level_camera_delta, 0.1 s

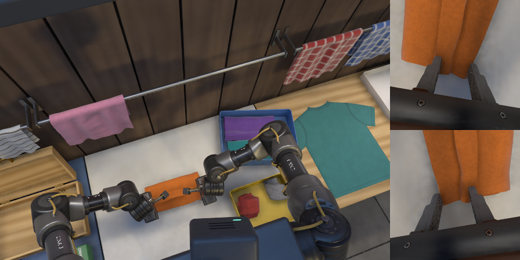R 33 1247 273, -17 98 10, -34 -16 93, 42. L -171 1248 215, 7 98 19, 34 16 -93, 42. Camera 1284, 0 91 42, 100 0 0

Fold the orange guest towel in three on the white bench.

R503500491491500496500 L504500491491500497500
